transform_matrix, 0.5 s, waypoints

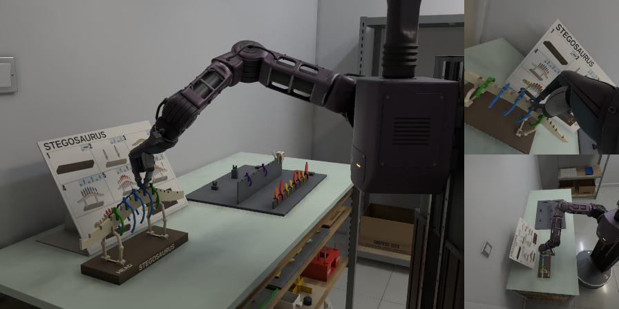R 598 -91 177, 5 -1 -100, 89 -46 5, 1, tips 13 28 105, 14 46 106, 5 38 54, -9 35 48, -18 35 44. Base. Camera 342 908 474, 4 -97 -22, -100 -4 0
matrix: 0.458 0.888 0.046 0.598 0.889 -0.458 -0.010 -0.091 0.012 0.045 -0.999 0.177; gripper: 0.001; thumb: 0.013 0.028 0.105; index: 0.014 0.046 0.106; middle: 0.005 0.038 0.054; ring: -0.009 0.035 0.048; little: -0.018 0.035 0.044
base: 0.000 0.000 0.000

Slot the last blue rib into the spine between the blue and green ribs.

matrix: 0.458 0.888 0.046 0.598 0.889 -0.458 -0.007 -0.090 0.015 0.044 -0.999 0.177; gripper: 0.016; thumb: 0.013 0.021 0.104; index: 0.012 0.058 0.105; middle: 0.005 0.037 0.059; ring: -0.008 0.034 0.052; little: -0.018 0.034 0.047
base: 0.000 -0.001 0.000
